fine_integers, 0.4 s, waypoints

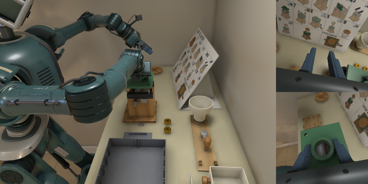R 463 70 194, 14 72 -68, 98 -20 -1, 51. L 525 224 245, 72 -3 -70, -4 -100 0, 29. Base. Camera 420 -754 618, 3 85 -52, 99 -8 -8
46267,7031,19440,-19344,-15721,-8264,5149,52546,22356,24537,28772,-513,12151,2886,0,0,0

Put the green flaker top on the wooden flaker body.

46267,7031,17040,-19304,-15809,-8283,4187,52580,22318,24491,28803,-506,12042,2886,20,33,-2
